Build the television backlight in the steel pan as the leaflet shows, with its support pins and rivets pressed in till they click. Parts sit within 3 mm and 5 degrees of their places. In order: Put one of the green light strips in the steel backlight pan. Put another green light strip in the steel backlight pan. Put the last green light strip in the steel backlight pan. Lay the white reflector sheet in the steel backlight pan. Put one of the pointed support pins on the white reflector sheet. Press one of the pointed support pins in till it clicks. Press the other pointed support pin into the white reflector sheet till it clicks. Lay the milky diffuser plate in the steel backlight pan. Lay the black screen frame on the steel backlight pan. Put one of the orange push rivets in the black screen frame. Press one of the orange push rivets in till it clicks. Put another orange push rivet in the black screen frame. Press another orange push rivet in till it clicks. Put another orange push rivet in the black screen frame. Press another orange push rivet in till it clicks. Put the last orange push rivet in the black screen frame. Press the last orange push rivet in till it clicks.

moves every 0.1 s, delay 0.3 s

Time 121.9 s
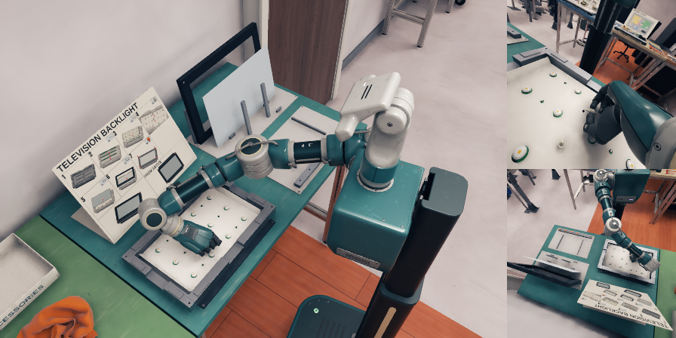C550 R463794425519595523590492458001t518534606i519557608m507544566r490541560l479540555e499734456

R537496531489509509500e534489578
R541498533486509510500e546496578
R543499534485510511500t500503499i501496499l501500500
R544499534486510512500r500500499l501500499
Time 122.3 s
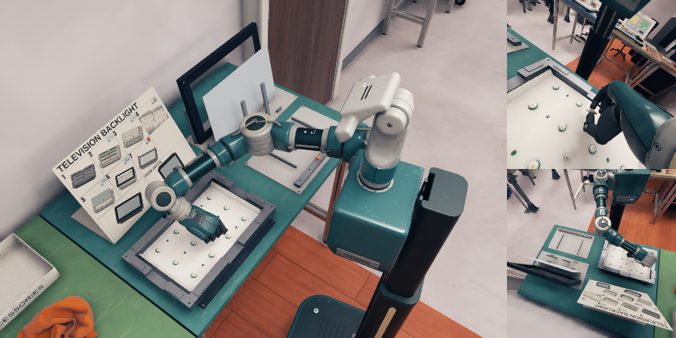C550 R469786430513598516589496454001t518534606i518557608m507544567r490542560l478540554e503728475

R544499534486510512500
R543500533486510512500m500500499
R542501533486510511500t500504498
R542501533486510511500
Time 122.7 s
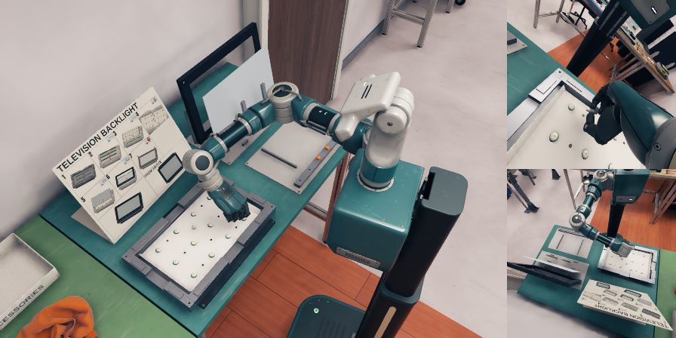C550 R487784445496600494582500442001t518534606i519556608m507544567r490541560l479540554e532728512

R543501533486509511500t500503499
R543501533486509512500i500497498m500500501
R542501532486510512500
R542501532486510512500r500500501
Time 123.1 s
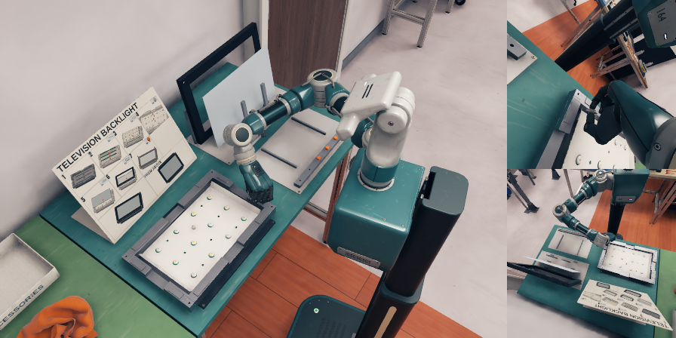C550 R501784457480596478574500433001t518534606i519556609m507544566r490541560l479540554e558730523

R542501532486509511500m500500501l500500501
R542501532486509512500
R536507528488508510500
R527517521491507508500
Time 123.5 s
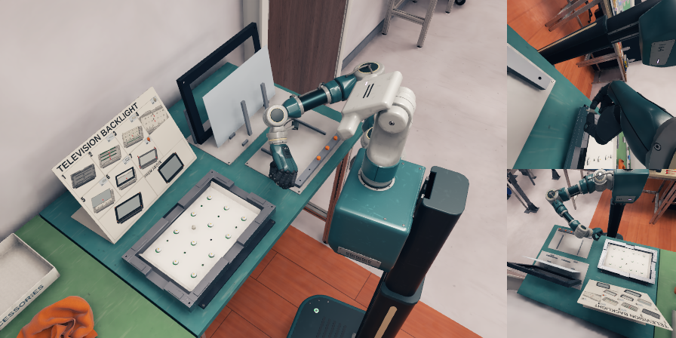C550 R518784471461585464564497423001t517534606i518557608m507544567r490541560l479540554e593726527

R515524512495504505500
R507525505
R501519500
hold
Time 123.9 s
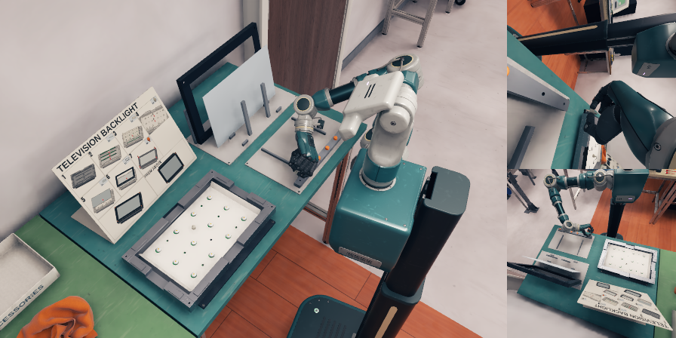C550 R532786482445571456555492417001t517534606i518557608m507544568r490541561l478540555e614717522

hold
hold
hold
hold
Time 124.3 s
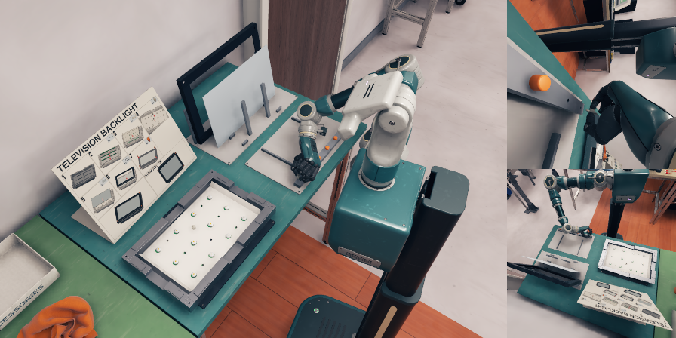C550 R533793484443569456555492417001t517534606i518557608m507544568r490541561l478540555e613718522

hold
hold
R500501498
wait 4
R501502499
R502503498
R502504498
R502504498
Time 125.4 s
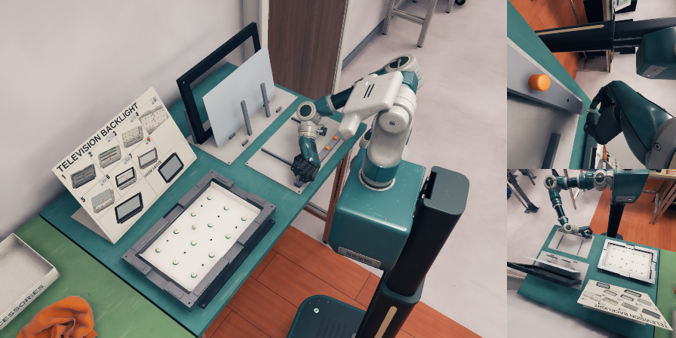C550 R533793484443570456555492417001t517534606i518557608m507544568r490541561l478540555e613718522

R501504499
R501503499
R501503499
R501504498
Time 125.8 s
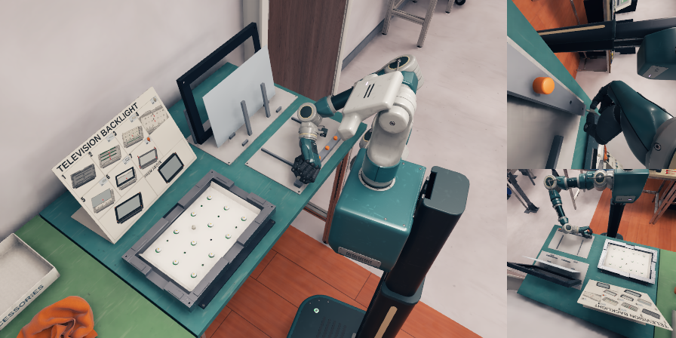C550 R534795483443569456555492417001t517534606i518557608m507544568r490541561l478540555e613718522

R500504498
R500504499
R500503499
hold
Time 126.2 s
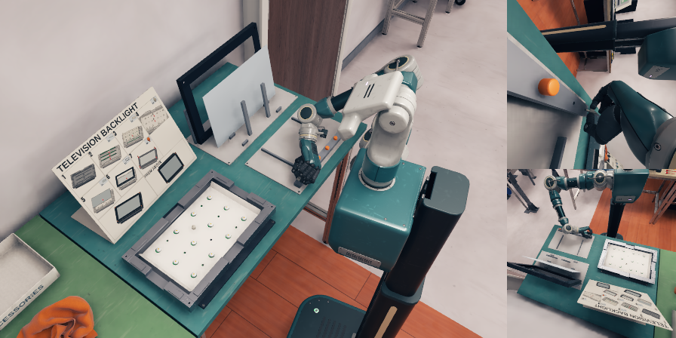C550 R534796483443570456555492417001t517534606i518557608m507544568r490541561l478540555e612718522

hold
hold
R501502500
R502502500
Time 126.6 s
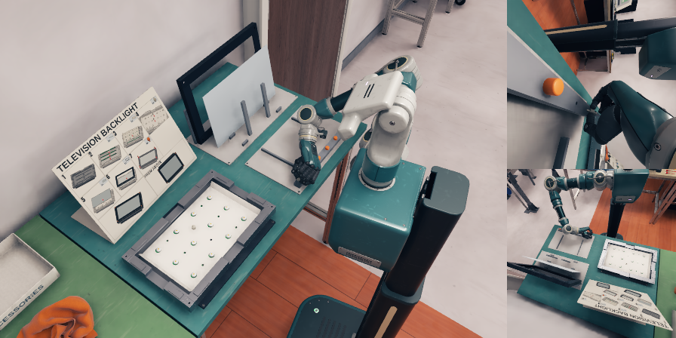C550 R534797484443570456555492417001t517534606i518556608m507544568r490541561l478540555e612719523

R503502500
R503502500
R503502501
hold
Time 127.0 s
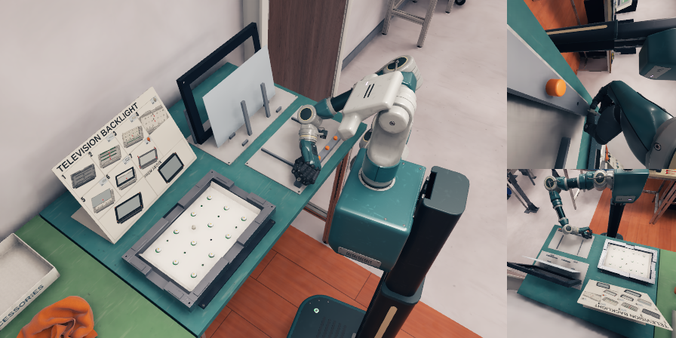C550 R534797484443570456555492417001t517534606i518557608m507544568r490541561l478540555e612719522

hold
R501502500
hold
R501503500500500500500t502503499
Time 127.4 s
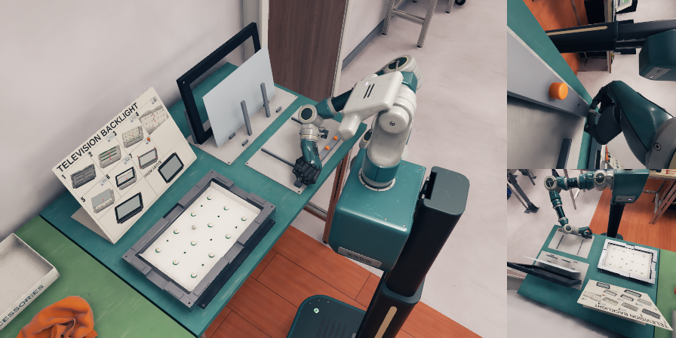C550 R535797484443569456555492417001t516534606i518557608m507544568r490541561l478540555e612719522

Rt503503499r500500499l500500499
Rm500500499
hold
hold
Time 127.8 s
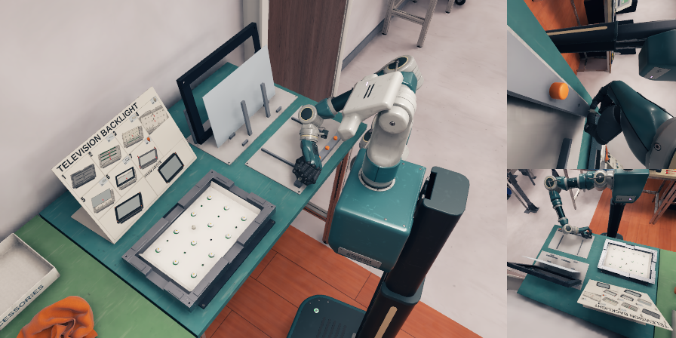C550 R535797484443569456555492417001t516534606i518557608m507544568r490541561l478540555e612719522

Rt501502499i500498499
Rt499500500i500499500m500500501
Rt500499500i500501500
Rt500498500i500502500
Rt501497500i500503500
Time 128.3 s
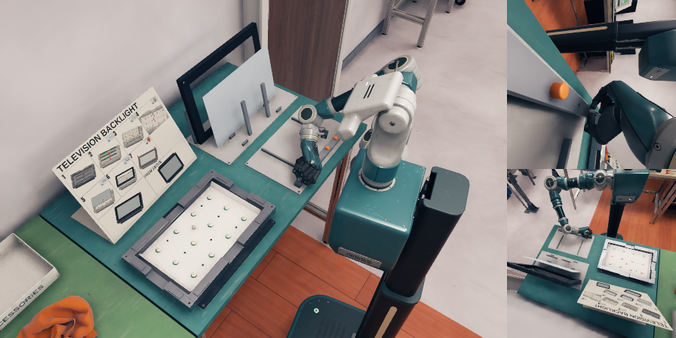C550 R535797484443569456555492417001t517534606i518557608m507544567r490541560l478540554e612719522

Rt500496500i499503500
Rt501493502i499507500m500500502r500500502l500500502
Ri499508500r500500503l500499504
Rt502495501i499507500m500500505r500500503
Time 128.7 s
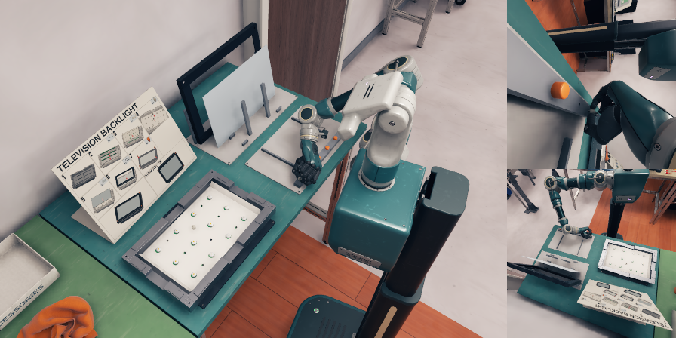C550 R535797484443569456555492417003t516533606i518558608m507544568r490541560l478540554e612719522

Rt503496501i500501500l501499503
Ri500498500m500500504r500500502
Rt503497501
Rt503497501r500500502l500500501
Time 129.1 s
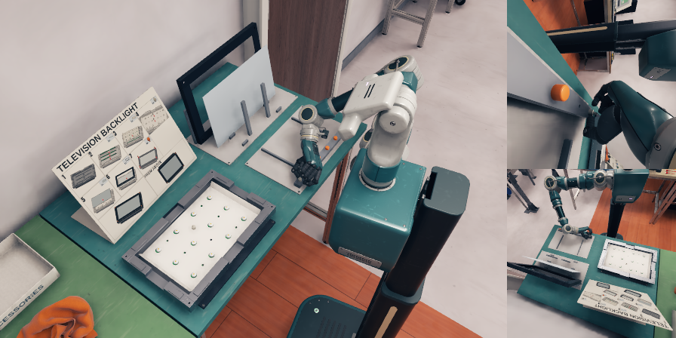C550 R535797484443569456555492417012t515528606i517567608m507544572r490541563l478539558e612719522

Rt504498501
R500497499r500499501
R500489499r500499501
R500482499500501499500
R500479499499503498500t499503501
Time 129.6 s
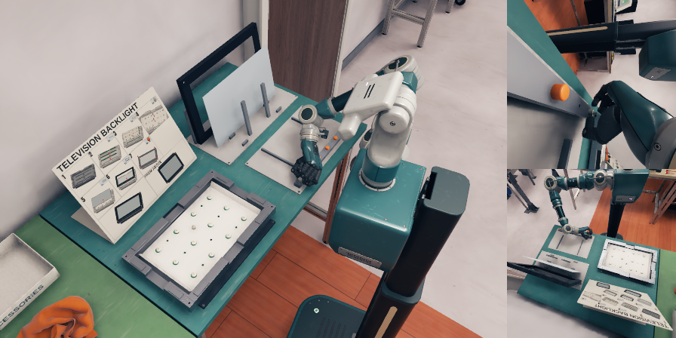C550 R535797484443569456555492417012t516527605i517565608m507544574r490541565l479539560e612719522

R500484498499506496500t498504500
R500492498499511493500
R500498498499515490500
R501500499499516489500
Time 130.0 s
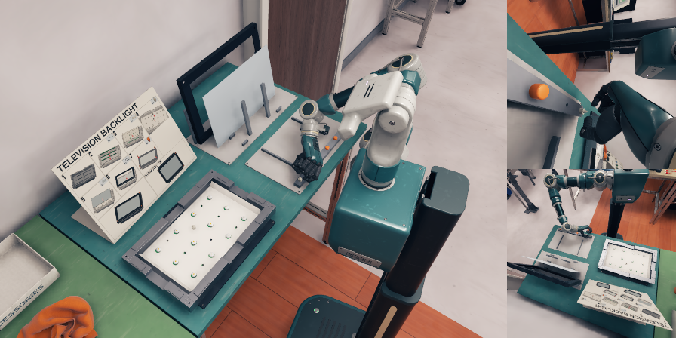C550 R535791485443570457553491416013t519526607i517565608m507544574r490540566l479539560e615716521

R501501498499516489500
R500501498498517489500
R500500498498517489500
R500500499499516489500
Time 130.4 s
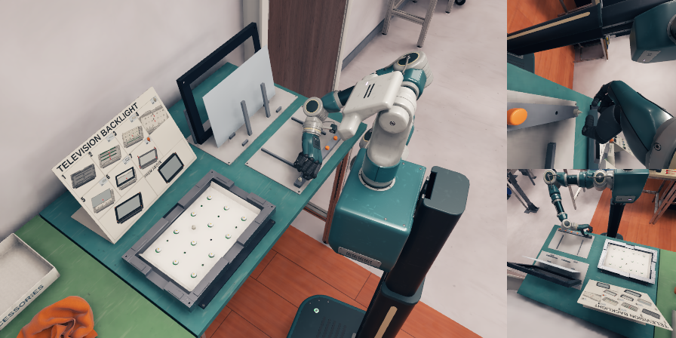C550 R535789485445577466535484408010t518529606i517565608m507544574r490540566l479539560e618713520

R500500498499516489500
R499501498499516488500e507496496
R499501499499517488500
R499501499499517489500
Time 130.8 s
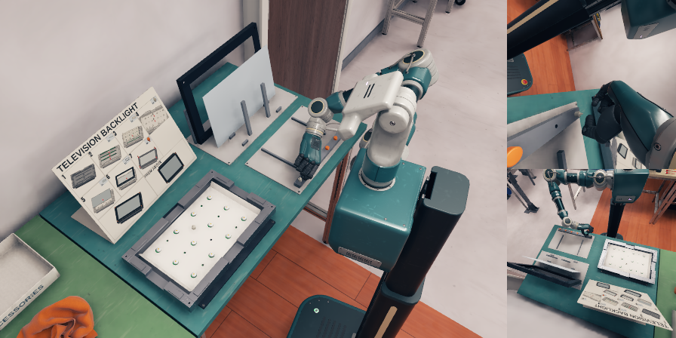C550 R535789485452585478507479403010t518529606i517565608m507544574r490540566l479539560e621709518

R500501498499516489500
R500501499499516489500
R499500499499516489500
R499500499498517489500
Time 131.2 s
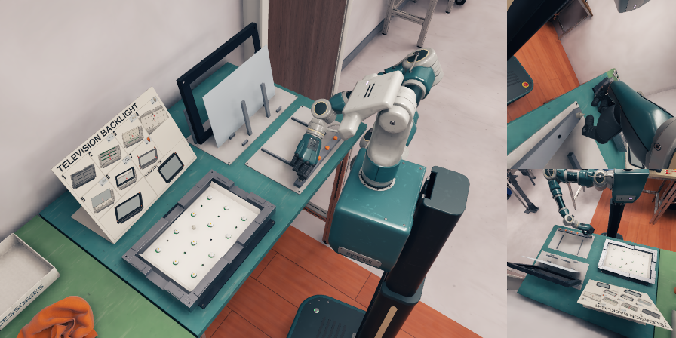C550 R535790485463592487480478405010t518529606i517565608m507544574r490540566l479539560e623708517

R499501498498516489500
R499503499499516489500
R499504499499516489500
R498504499499516489500
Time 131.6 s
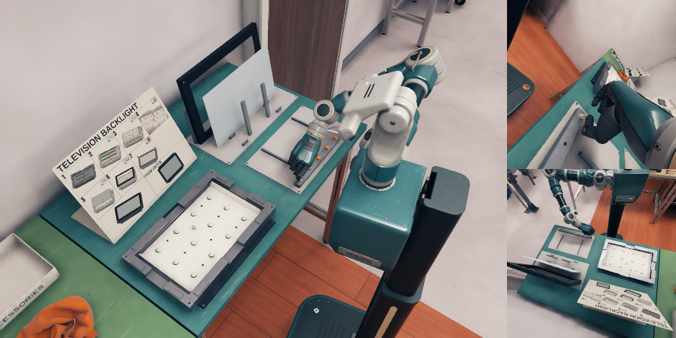C550 R536790485475597492455481413010t518529606i517565608m507544574r490540566l479539560e624706516

R498504499499514490500
R499504498499511493500
R499503498500507496500
R500501498500503498500
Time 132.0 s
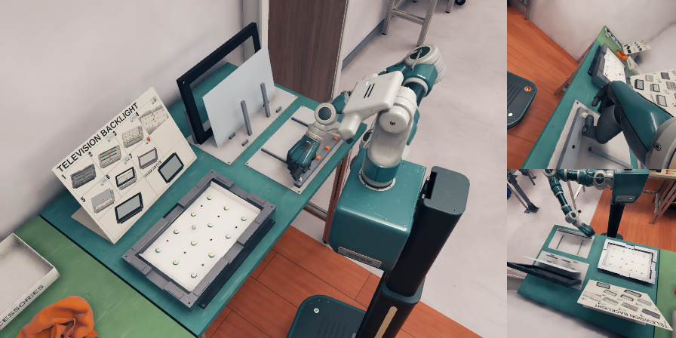C550 R536791486487599494437487424010t518529606i517565608m507544574r490540566l479539560e623705517

hold
hold
hold
hold
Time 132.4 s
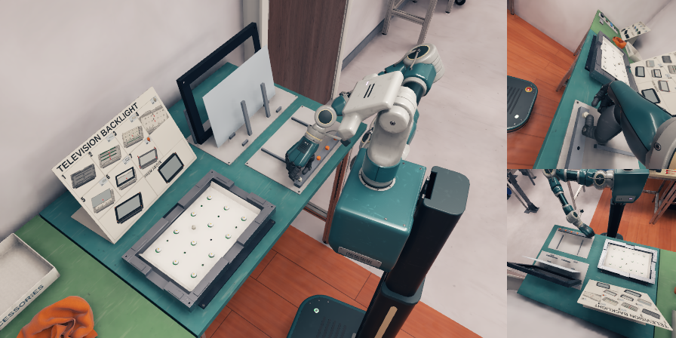C550 R535792485494600494428491431010t518529606i517565608m507544574r490540566l479539560e622705517

R499507500
R499512500
R500514499
R500512499
R500511499
R500509498
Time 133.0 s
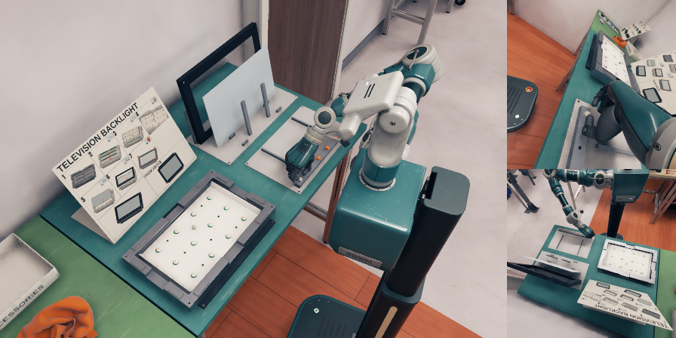C550 R535794486494600494428491431010t518529606i517565608m507544574r490540566l479539560e622706518

R500506498
hold
hold
Rt500500501i500497500
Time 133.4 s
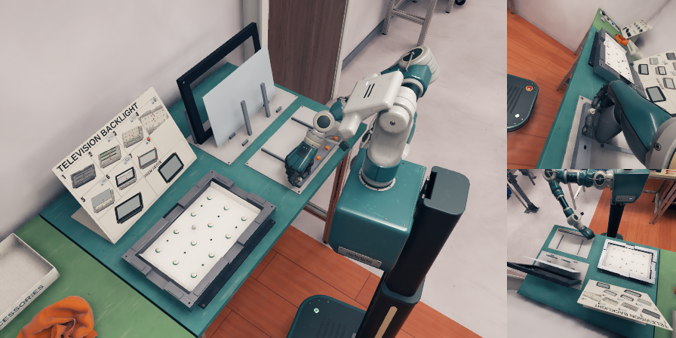C550 R535798486494600494428491431010t518530606i517565608m507544574r490540566l479539560e620708519

Rt500503501i500495500
hold
Rt500503501i500495500
Rt501502501i501495500
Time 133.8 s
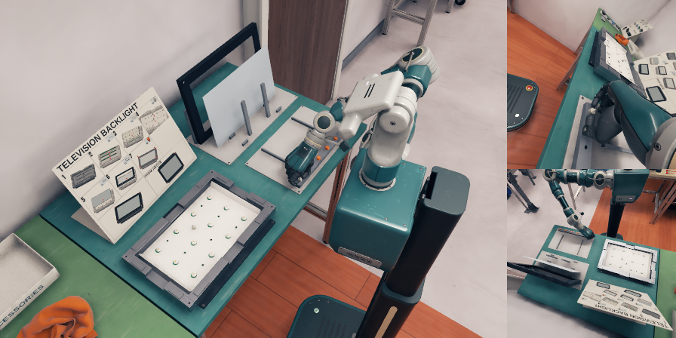C550 R535799486494600494428491431008t517530605i518563608m507544574r490540566l479539560e620708519

Rt501502501i501495500
Rt500498500i500499499
R500502499t500501499i500498498m500500498r500500498l500501498
Rm500500497r500500497l501500497
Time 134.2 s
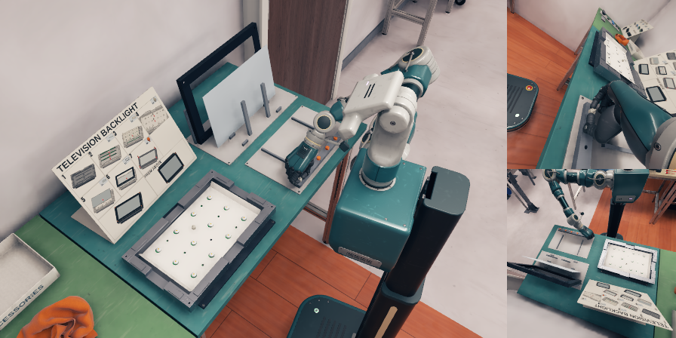C550 R535799486494600494428491431002t517533606i518558608m507544574r490540566l479539560e620708519

Ri500497499m500500497l501500497
Rm500500497r500500497l501500498
Rt500501500m500500497r500500497l500500498
Rm500500497l500501498
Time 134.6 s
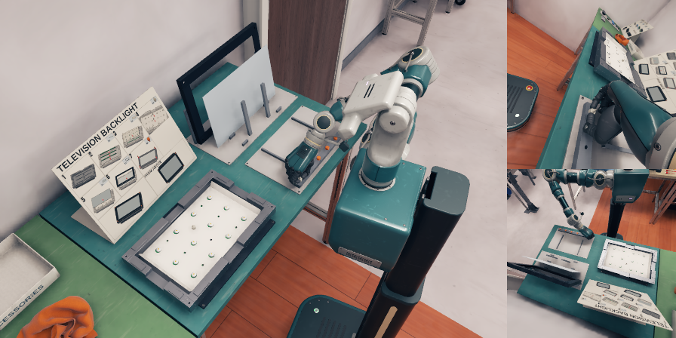C550 R535799486494600494428491431002t517534605i518557607m507544572r490540564l479539557e620708519

Rt501502500i501496499m500500497r500501498
R499497498i501496498m500500497r500501498l500501498
R499493498t501502499m500500497r499501498l500501498
R500490499t500503499i501495498m500500497r499501498l500501498
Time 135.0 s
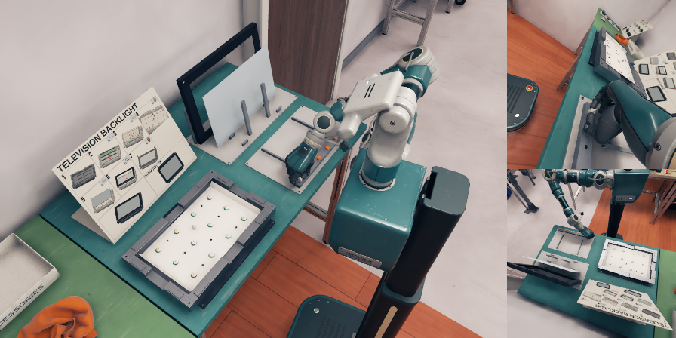C550 R535799486494600494428491431001t517534605i518557608m507544568r491540560l479540555e620708519

R500491499t499502500i500497499m500501499
R500495498m500500501r500501500l500500501
Rm500500502r500500501
R500500499t501502499m500500502r500500502
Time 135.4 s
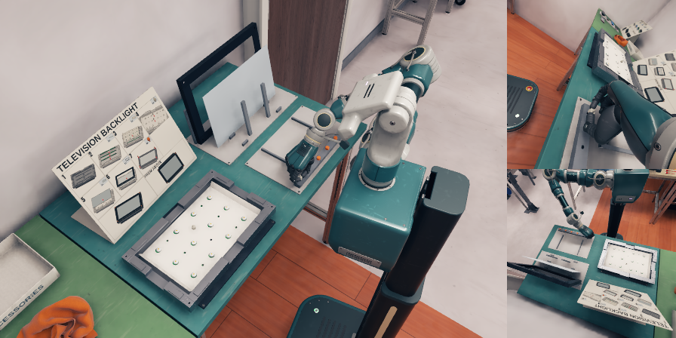C550 R535796486494600494428491431001t518534606i519557608m507544565r490541558l478541553e621707518

hold
hold
hold
R500489498m500500501l501499501
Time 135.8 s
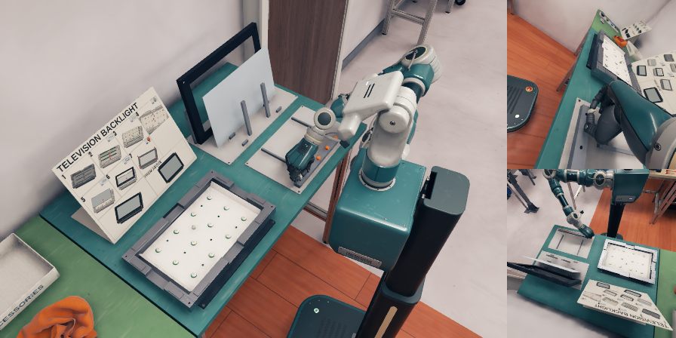C550 R535795486494600494428491431002t517534606i518557608m507544566r490541559l478541554e621706518

R500476498
R499464498
R495460495
R483467486
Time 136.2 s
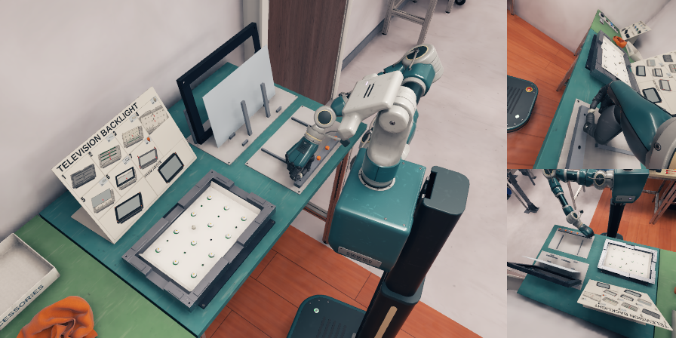C550 R535792486494600494428491431002t518534606i518557608m507544567r490542560l479540554e622706517

R470478475500500499500
R461491468t500502499
R457498466
R455500464
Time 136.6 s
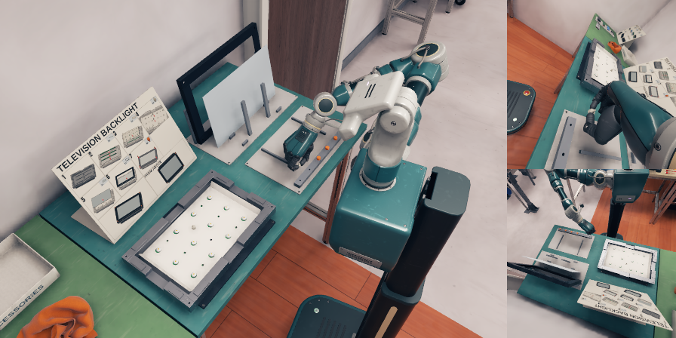C550 R531777482494600494428491431002t518534606i518557608m507544567r490541560l479540555e625702515

R455500464500501501500e444551514
R456500464e441543509
R457501464
R457501464501501500500t500503498
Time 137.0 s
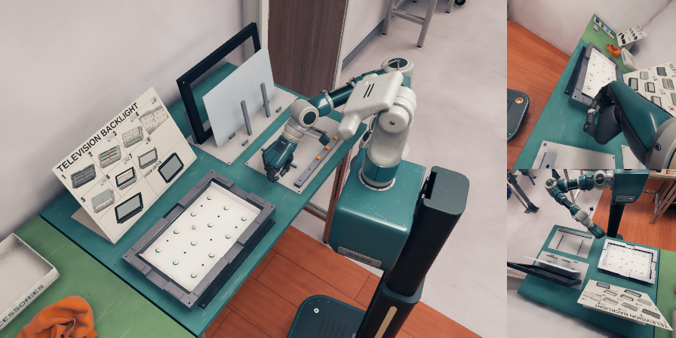C550 R514776469495600494428492431002t518534606i518557608m507544567r490541560l479540555e608721524

R457501464i501496498m500500499r500500499l500501499
R457500464t500504498m500500498r500500498
R457500464i501495498r500501498l500501498
R457500464t500504498m500500497r500501498l500501498
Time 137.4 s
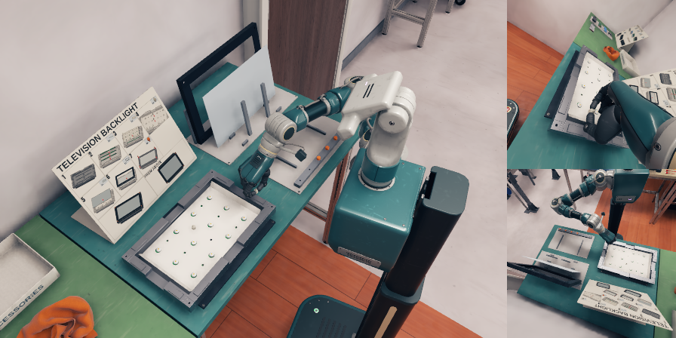C550 R496776454495600494427492432001t518534606i518557608m507544567r490541560l479540555e582738525

R457500464r500501498
R458503465m500501498r500501498l500500499
R461506468i501495497l500500499
R473516477
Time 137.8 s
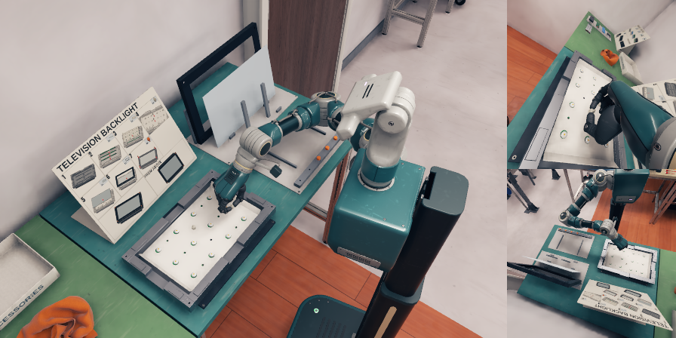C550 R478776440495600494427492432001t517534606i519557609m507544565r490542558l478542552e556748518

R485525487
R496530495
R500529498
R501527499
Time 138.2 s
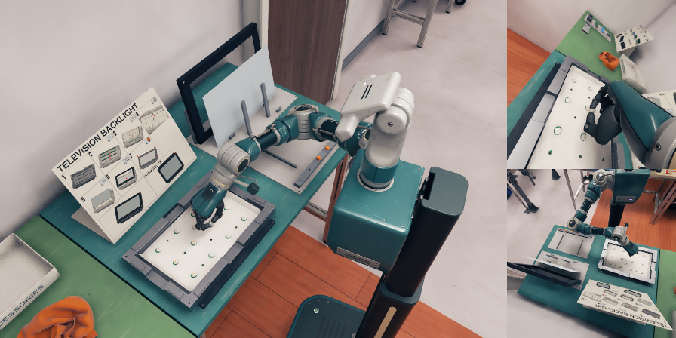C550 R464780428495600495427493432002t517534606i519557608m507545563r490543556l478542551e539752507

R500523499e506506500
R500514499e503501501
R501506499
hold
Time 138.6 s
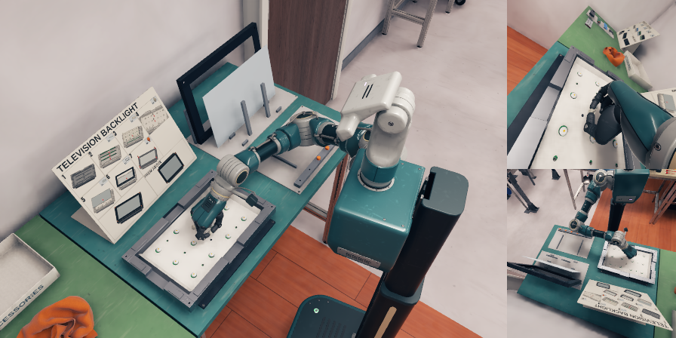C550 R463791428494600495427492432002t517534606i519557608m507545563r490543556l478542551e541757505

hold
hold
R500504499t501507496i501492496
R500508498t501510494i502489494
R500510498
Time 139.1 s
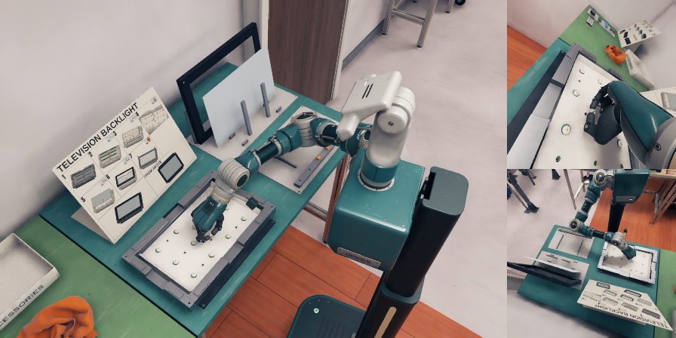C550 R464793428494600495427492432002t517534606i519557608m507545563r490543556l478542551e541758505

R500509499t501511494
Ri501488494
hold
R500503499
